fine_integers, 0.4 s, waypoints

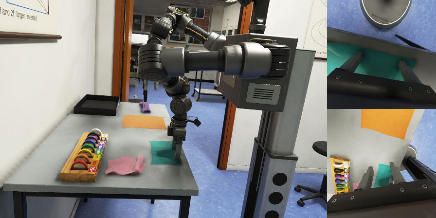R 468 -169 242, 0 1 -100, -84 -54 -1, 44. L 329 67 14, 0 0 -100, -10 99 0, 95. Base. Camera 406 1113 464, -1 -97 -25, -100 -1 9
46777,-16860,24201,-27522,14983,52,4364,32883,6749,1358,-1624,31334,-11,9455,0,0,0

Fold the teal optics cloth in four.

46813,-16839,24196,-27527,14986,52,4364,32831,7437,1139,-1502,31348,-25,9459,1,0,0
